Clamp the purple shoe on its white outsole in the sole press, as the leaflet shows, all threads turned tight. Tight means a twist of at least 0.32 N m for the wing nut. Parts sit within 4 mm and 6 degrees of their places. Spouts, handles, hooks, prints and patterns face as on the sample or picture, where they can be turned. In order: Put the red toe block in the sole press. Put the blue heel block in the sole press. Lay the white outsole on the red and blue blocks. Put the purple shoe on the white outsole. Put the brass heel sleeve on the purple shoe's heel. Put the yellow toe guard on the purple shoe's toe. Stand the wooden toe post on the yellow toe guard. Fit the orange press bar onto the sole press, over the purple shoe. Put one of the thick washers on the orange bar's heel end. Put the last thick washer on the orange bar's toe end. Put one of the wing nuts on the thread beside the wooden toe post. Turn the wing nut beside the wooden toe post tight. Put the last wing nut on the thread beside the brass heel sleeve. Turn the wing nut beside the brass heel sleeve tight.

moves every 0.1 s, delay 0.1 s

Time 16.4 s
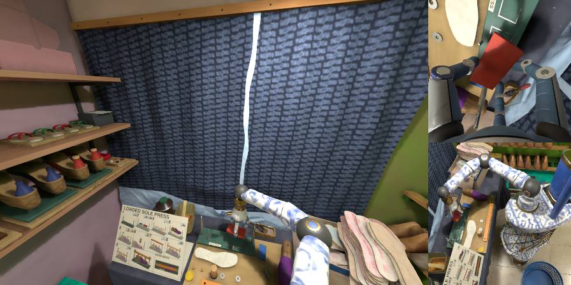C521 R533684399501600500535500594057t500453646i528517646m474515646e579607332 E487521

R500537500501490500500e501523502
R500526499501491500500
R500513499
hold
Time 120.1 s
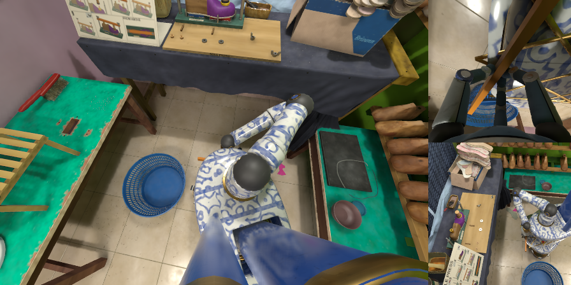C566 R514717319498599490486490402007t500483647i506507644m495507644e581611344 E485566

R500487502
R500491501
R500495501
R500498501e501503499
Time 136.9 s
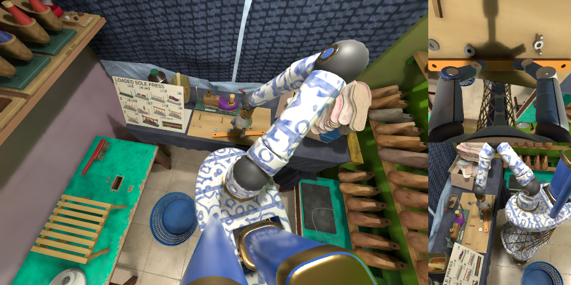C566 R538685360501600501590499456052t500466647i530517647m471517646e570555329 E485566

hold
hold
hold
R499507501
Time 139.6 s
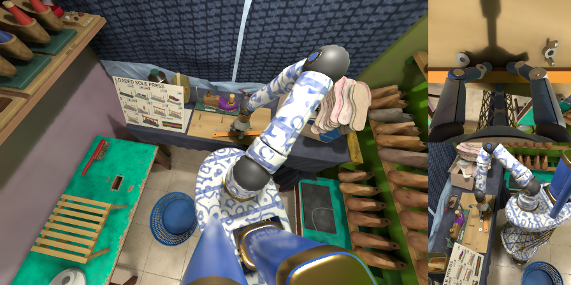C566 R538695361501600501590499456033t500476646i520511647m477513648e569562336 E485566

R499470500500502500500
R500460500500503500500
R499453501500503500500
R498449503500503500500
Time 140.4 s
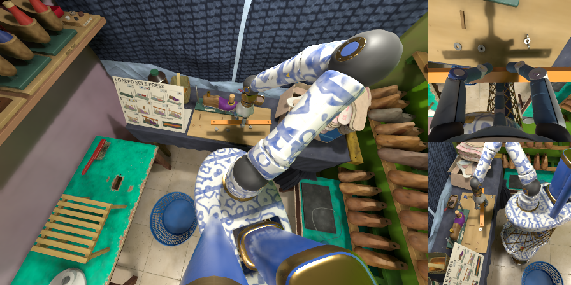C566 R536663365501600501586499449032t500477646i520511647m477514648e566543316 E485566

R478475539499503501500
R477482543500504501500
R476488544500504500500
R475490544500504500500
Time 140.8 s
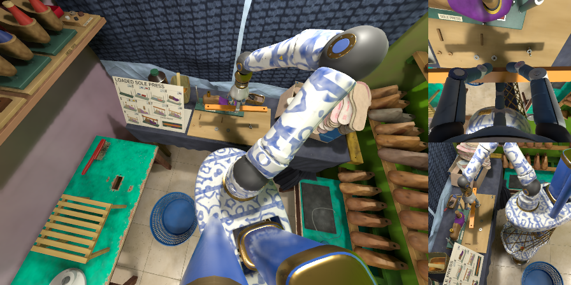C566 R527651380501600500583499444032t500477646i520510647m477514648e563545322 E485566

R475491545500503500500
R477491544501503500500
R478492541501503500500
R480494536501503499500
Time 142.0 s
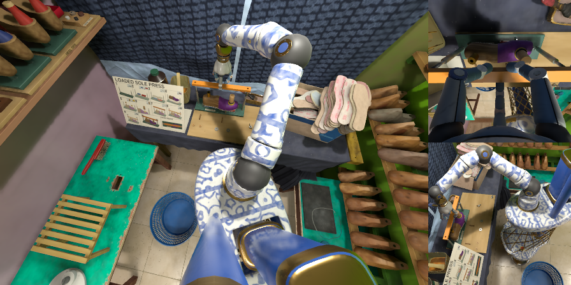C566 R508647412501600500577500436032t500477646i520510647m477514648e549561346 E485566

R500501500498501500500
R501503500497502501500
R501504500497501501500
R501503500
R500503500499500500500
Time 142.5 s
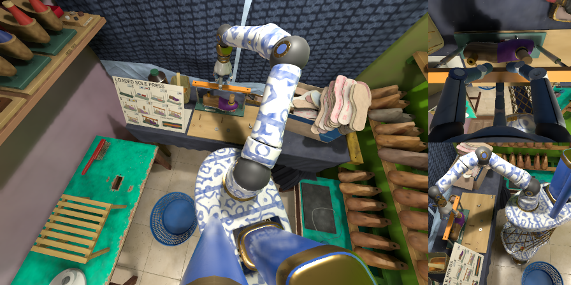C566 R509649412500600497576498435032t500477646i520511647m477514648e549563347 E485566

R499503500
R500503499
R500502499
R500502500
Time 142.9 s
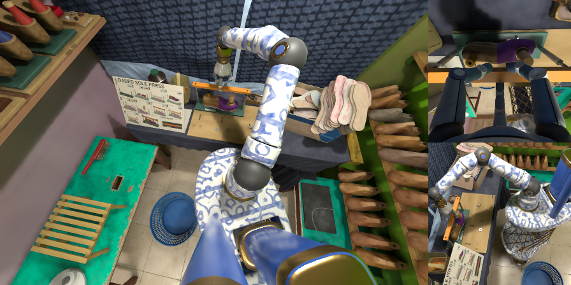C566 R509651412500600496576498435032t500477646i520510647m477514648e549565348 E485566

R500501500
R500500499
hold
hold
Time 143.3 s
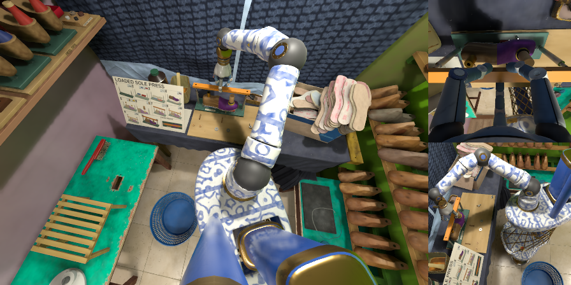C566 R509652412500600496576497435032t500477646i520510647m477514648e549565348 E485566

hold
R500502500
R499506500500501501500
R499510500
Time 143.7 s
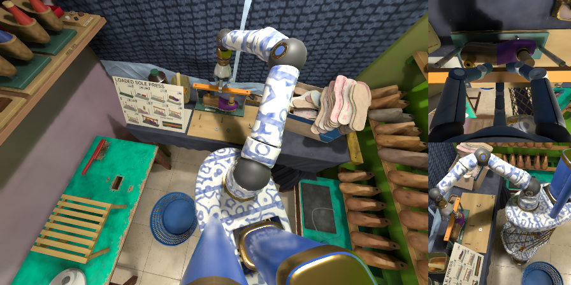C566 R509653412500600496576498435032t500477646i520510647m477514648e549565348 E485566

R500511500
R500511500
R501510500
R501509499
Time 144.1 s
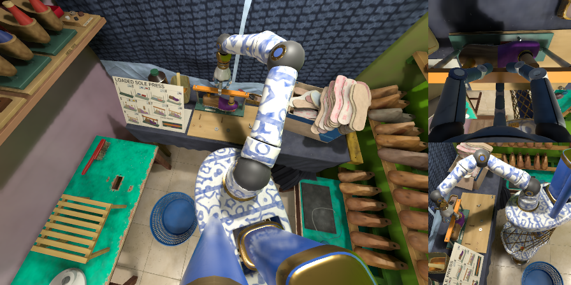C566 R508657413499600497575498434032t500478646i520510646m477514648e549568350 E485566

R501510500
R501509500
Rt500494503i502505503m506495498
Rt500490504i504508504m509492496
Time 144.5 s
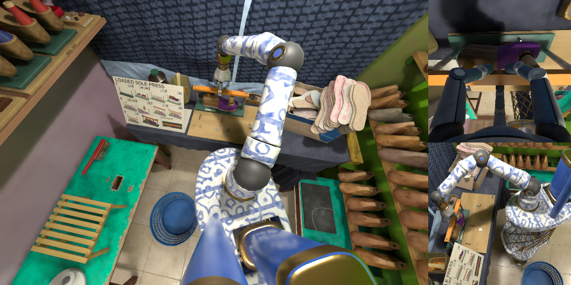C566 R508659413499600497575499434030t500479645i518509645m477514648e549568350 E485566

Rt500488505i506510505m512490494
Rt500492503i503511503m515489493
R500496500t500501499i498506499m517488491
R500491501t500506497i491502496m518489491
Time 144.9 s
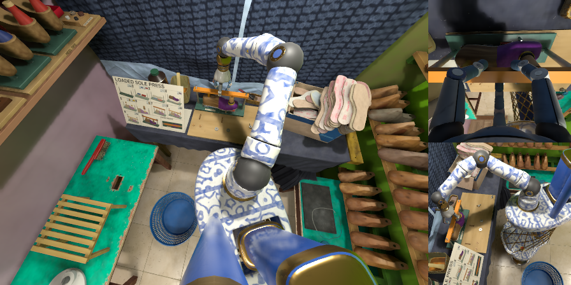C566 R509660412499600496575498434044t500467650i527517651m478512647e549569350 E485566

R500492501
Rt500508497m502500500
R501497501t500512496m504500499
Rt500516495m506500499
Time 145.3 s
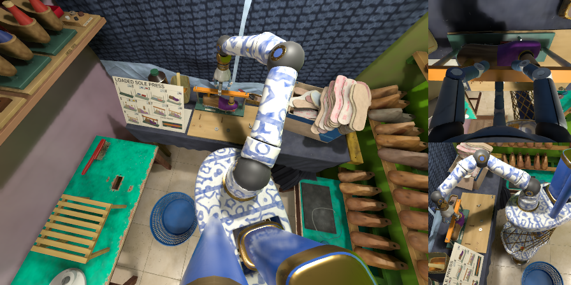C566 R508659413499600496575498434041t500472647i526517649m477513648e549568350 E485566

Rm510497496
R500501499500499499500t500499501m508497497
R500503498500497498500t500492502m508496496
R500504498
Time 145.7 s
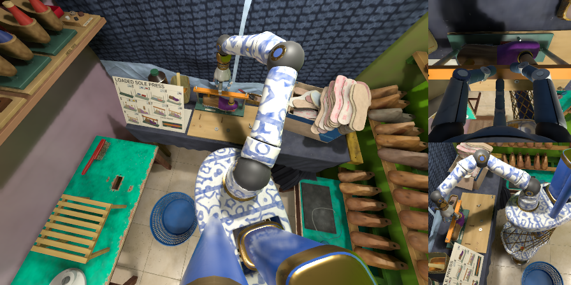C566 R509658413500600497576498435029t500484644i523517648m480512647e549568350 E485566

R500505499500499499500t500489504m500499500
R501506500t500484506m499500501
R501507500t500479507m499501502
Rt500474507m499502502
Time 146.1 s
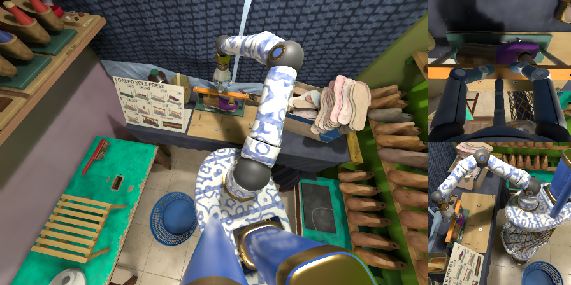C566 R509658413501600497577498437030t500481644i523516647m480510646e548568350 E485566

R500508500t500472507m499504502
Rt500472506m499505501
hold
hold
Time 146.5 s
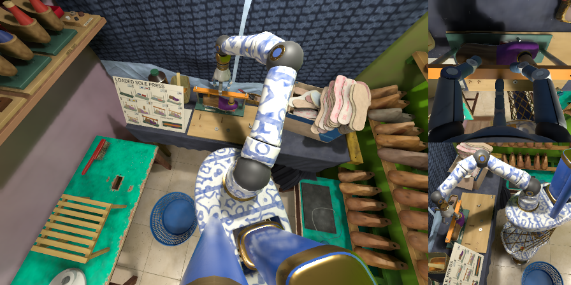C566 R509658413501600497577497437049t500453651i523516647m480512646e548568350 E485566

R500507499
R500506499
R500502499
R501497499
R501496499t500525496m500499501
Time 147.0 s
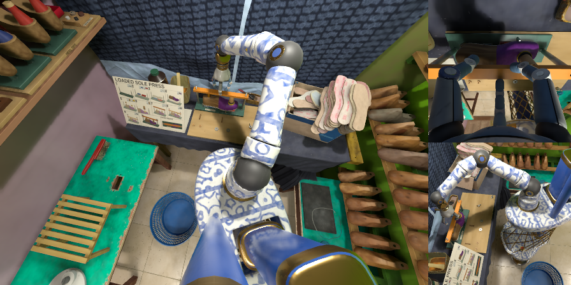C566 R509658412502600496577497437051t500450651i523516647m480512646e548568350 E485566

hold
R499501499t500520496
hold
Rm500500499
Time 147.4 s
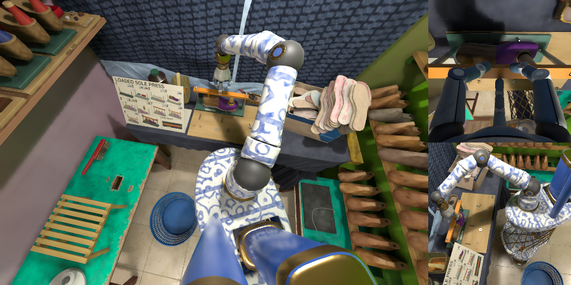C566 R509658412502600497577497437035t500474647i522516647m480511647e548567350 E485566

R500500499
R500500500
hold
hold
Rm501500500
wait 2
Rt500496501i500503501m497502502
Rt500480505i515510504m483510505
Rt500464504i534518503m464521504
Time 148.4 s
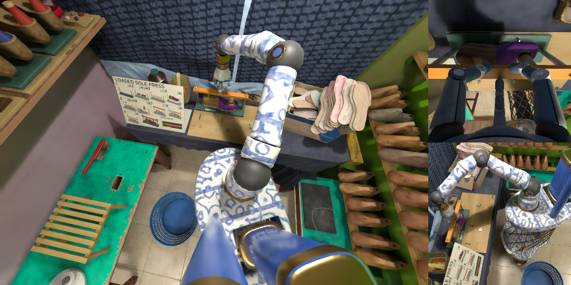C566 R509658412502600497577497437035t500474647i522517647m479512647e548567350 E485566

Rt500452499i542520499m456526499
Rt500463496i536516495m464521495
Rt500477495
Rt500490497
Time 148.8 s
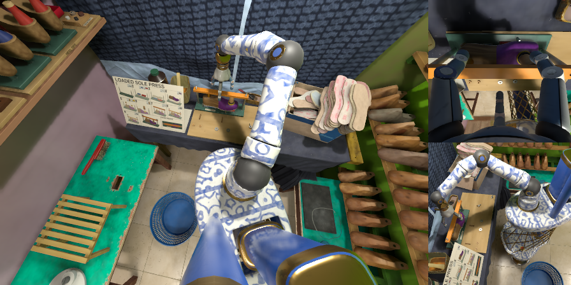C566 R509658412502600497577497437129t500427650i561537650m437536650e548567350 E485566

hold
hold
R500491496500498500500t500503500i499499500m501499500
R499482491501497500500t500509500i494496500m506496500
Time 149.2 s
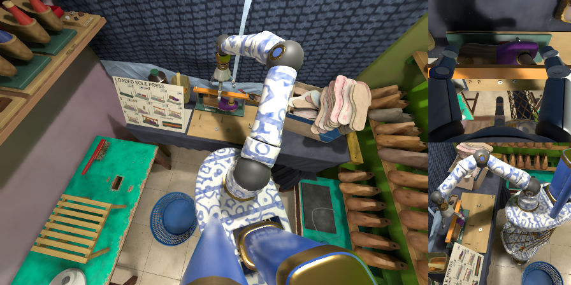C566 R509658412502600497577497437142t500417647i570541647m429541647e548567350 E485566

R497480481501497500500t500513500i490494500m510494500
R495483471500496500500t500511500i490494500m509495500
R494488463500496500500t500508500i490495500m509495500
R493492457500496501500t500506500i490494500m509495500
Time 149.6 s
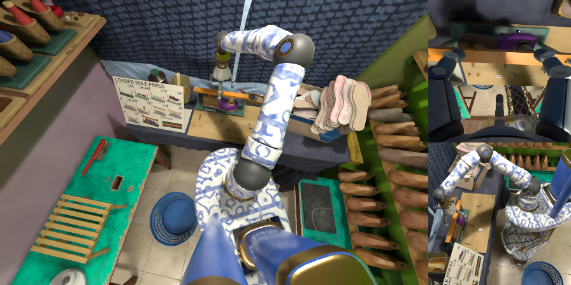C566 R508651405502600498580497441125t500429647i561535647m438536647e550559344 E485566

R493497454500495501500t500505500i490494500m509495500
R493501455500495500500t500505500i490494500m509495500
R493508456499495500500t500506500i490494500m509495500
R494515458499495500500t500507500i490494500m509495500
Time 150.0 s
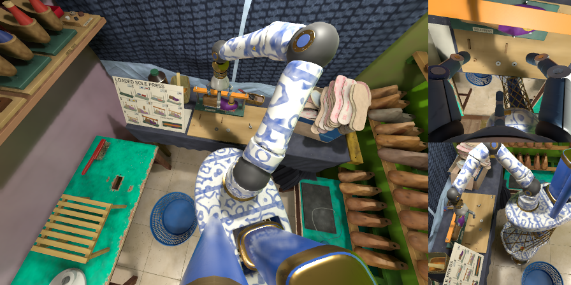C566 R505649386502600500584499446104t500437647i550529647m449530647e552549334 E485566

R495525464500495501500t500508500i490494498m509494500
R496534472500494501500t500509500i490494494m509494498
R497540482500494500500t500509499i490494489m510494493
R498544490500495500500t500509500i489494488m511494490
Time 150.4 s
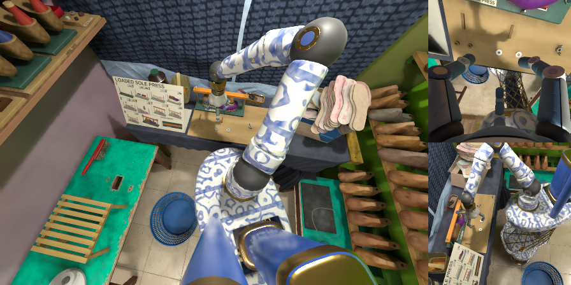C566 R503660371501600500588499453080t500446647i537521645m459523647e551546332 E485566

R499545495500496500500t500509497i490495491m511494488
R500545498501495500500t500511493i490495496m510495492
R500540499501495500500t500512489i496498499m509495495
R500535499501496500500t500512489i496497500m507496498
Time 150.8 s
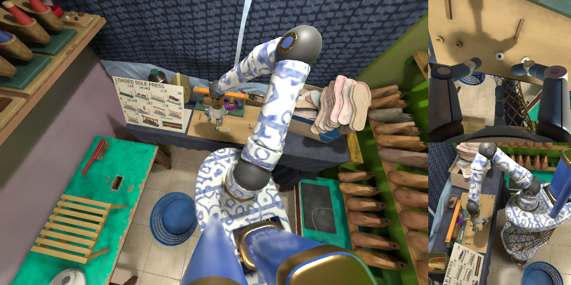C566 R502679369501600500592499460052t500458644i525514633m473516634e547555341 E485566

R501527500501497500500t500510492
R501520500501497500500t500508497
R500511500t500506499
Rt500500502i499499499
